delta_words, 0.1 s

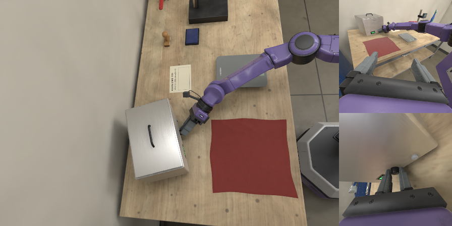R -116 902 270, -68 43 -60, -15 71 69, 23. L 543 685 23, -74 32 59, 64 8 76, 94. Camera 937, -18 92 36, 98 19 0

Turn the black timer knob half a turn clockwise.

R near 1 open 15 L right 0
